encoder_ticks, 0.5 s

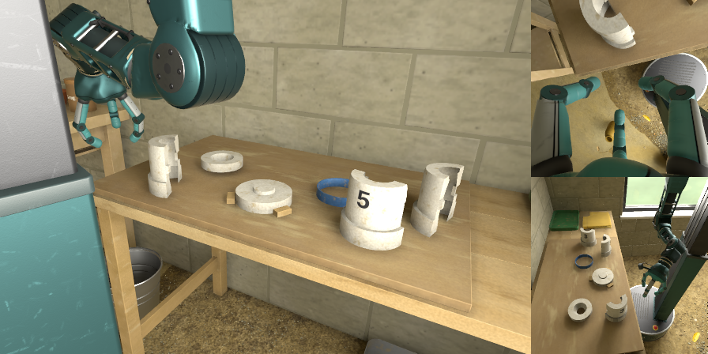R joints -101 -14 118 -39 -61 -139, 115 327 204, 21 24 -95, -40 -87 -30, 65, tips 0 -41 152, 35 20 152, -35 20 152. Torso joints 837. Base. Camera -148 -420 412, 63 67 -38, 73 -68 2
897,1891,3393,1602,1359,461,65,0,-41,152,35,20,152,-35,20,152,837,0,0,2048

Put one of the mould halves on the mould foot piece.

1144,2037,3271,1803,1422,249,65,0,-42,152,36,20,152,-36,20,152,837,0,0,2048
